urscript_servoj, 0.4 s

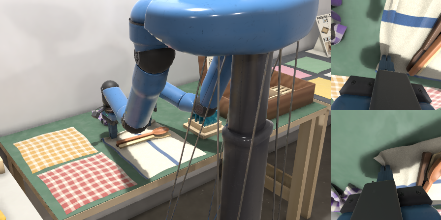R joints -3 13 92 0 -104 106, 514 -190 814, 1 0 -100, -97 22 -1, 2. L joints -25 28 70 0 -97 -77, 551 -8 814, 0 0 -100, -98 22 0, 2. Torso joints 673. Base. Camera -681 1035 1678, 60 -68 -42, -75 -66 -1
servoj([-0.0567, 0.2259, 1.6030, 0.0020, -1.8228, 1.8533]) # right
rq_move(249) # right
servoj([-0.4443, 0.4826, 1.2178, -0.0030, -1.6977, -1.3499]) # left
rq_move(250) # left
set_torso([0.673])
set_base([0.000, 0.000, 0.0000])

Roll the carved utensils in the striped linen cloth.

servoj([-0.0582, 0.2197, 1.6392, 0.0033, -1.8546, 1.8538]) # right
rq_move(247) # right
servoj([-0.4435, 0.4730, 1.2631, -0.0003, -1.7358, -1.3501]) # left
rq_move(247) # left
set_base([0.000, 0.000, 0.0001])
